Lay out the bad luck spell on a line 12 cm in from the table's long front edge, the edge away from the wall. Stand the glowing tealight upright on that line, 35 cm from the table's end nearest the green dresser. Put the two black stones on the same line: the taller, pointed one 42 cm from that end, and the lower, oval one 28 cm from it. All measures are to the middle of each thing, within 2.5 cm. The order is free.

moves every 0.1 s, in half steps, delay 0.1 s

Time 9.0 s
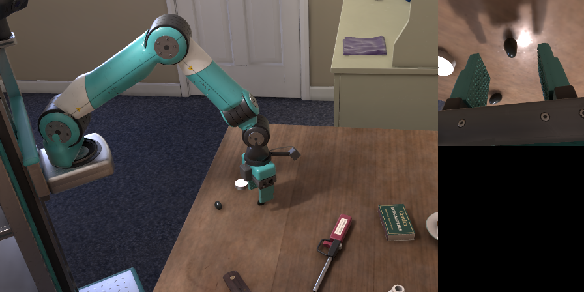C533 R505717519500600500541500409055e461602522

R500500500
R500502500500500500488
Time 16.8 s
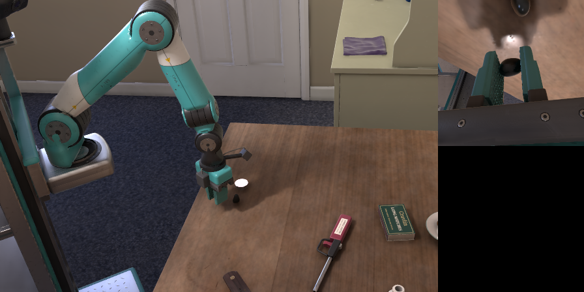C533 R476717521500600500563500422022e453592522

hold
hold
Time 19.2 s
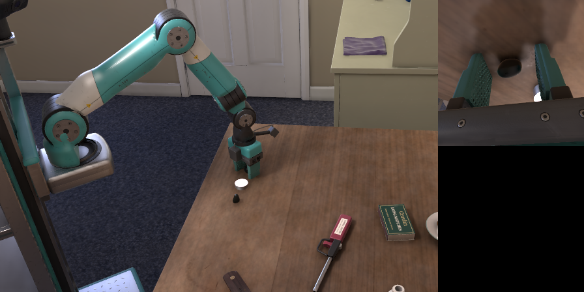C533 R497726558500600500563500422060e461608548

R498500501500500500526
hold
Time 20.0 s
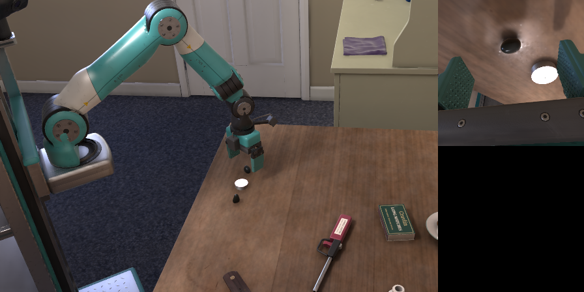C533 R496711558500600500563500422094e454597546

R467404491
R468428493
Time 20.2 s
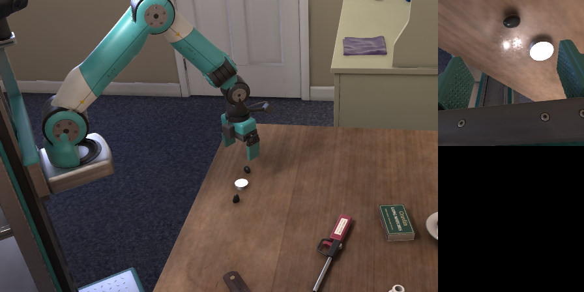C533 R493703557501600500563500422094e450592544

R478456494
R489480497
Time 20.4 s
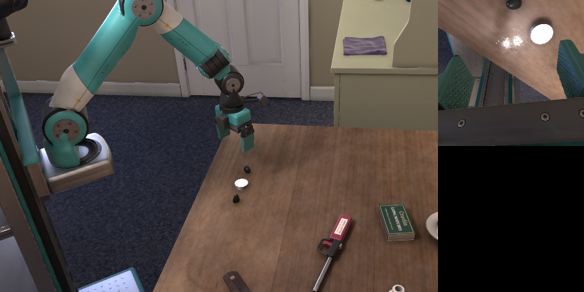C533 R490697556500600500563500422094e445586543

hold
hold
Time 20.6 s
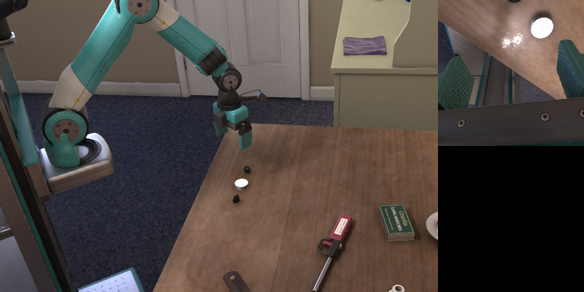C533 R489695556500600500563500422094e443584542

hold
hold
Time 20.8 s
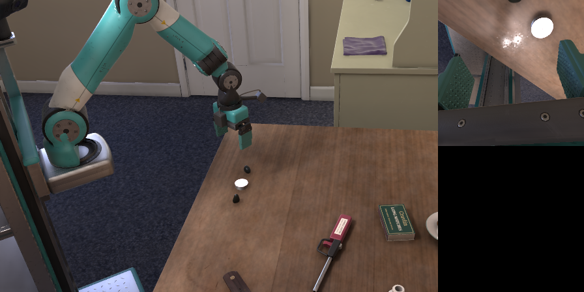C533 R490695556500600500563500422094e443584542

hold
hold
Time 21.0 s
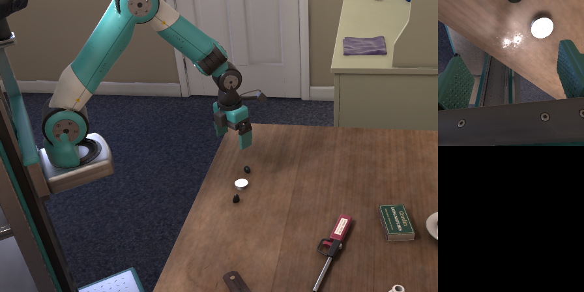C533 R490695556500600500563500422094e443584542

hold
hold
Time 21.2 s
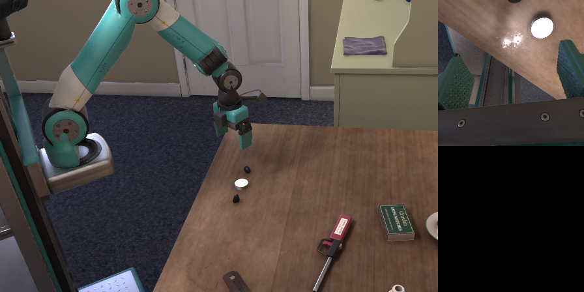C533 R490695556500600500563500422094e443584542

hold
hold
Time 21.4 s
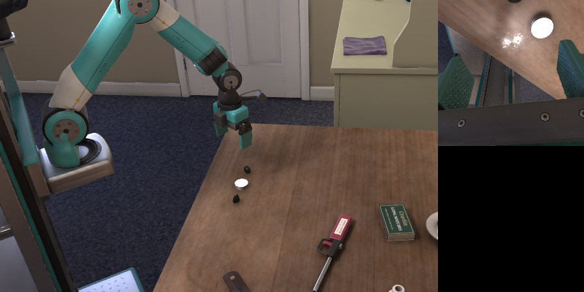C533 R490695556500600500563500422094e443584542

hold
hold
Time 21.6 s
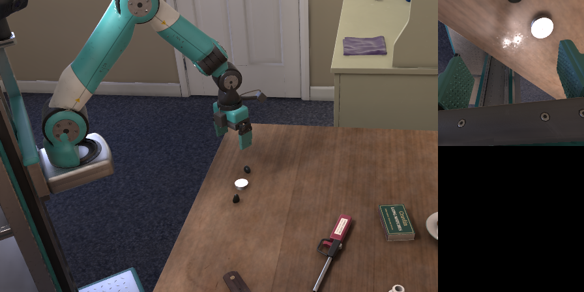C533 R490695556500600500563500422094e443584542

hold
hold
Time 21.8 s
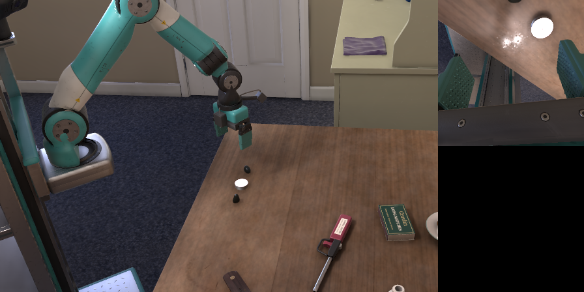C533 R490695556500600500563500422094e443584542

done
